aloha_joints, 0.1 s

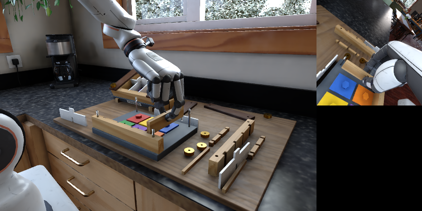R joints -22 2 120 -67 88 96, 494 13 109, 1 -6 -100, 13 -99 6, 6, tips 21 53 176, 33 81 178, 9 80 178, -15 61 79, -31 60 72. Torso joints 520. Base. Camera 76 -392 334, 65 68 -33, 72 -70 -3
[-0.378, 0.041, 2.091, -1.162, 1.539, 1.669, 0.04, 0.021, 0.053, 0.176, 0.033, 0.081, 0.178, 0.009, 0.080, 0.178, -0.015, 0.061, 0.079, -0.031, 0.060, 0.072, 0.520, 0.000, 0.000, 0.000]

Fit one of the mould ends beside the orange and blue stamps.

[-0.377, 0.045, 2.096, -1.160, 1.529, 1.678, 0.00, 0.023, 0.077, 0.167, 0.032, 0.069, 0.174, 0.008, 0.068, 0.172, -0.014, 0.060, 0.079, -0.031, 0.060, 0.072, 0.520, 0.000, 0.000, 0.000]
